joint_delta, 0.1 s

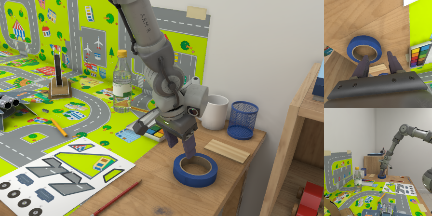R joints 31 59 5 95 8 7 -22, 564 -256 62, 34 -9 -94, 26 97 0, 52. Torso joints 153. Camera -15 -534 483, 77 46 -44, 53 -84 6

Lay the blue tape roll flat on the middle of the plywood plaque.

R492545497458500493503500
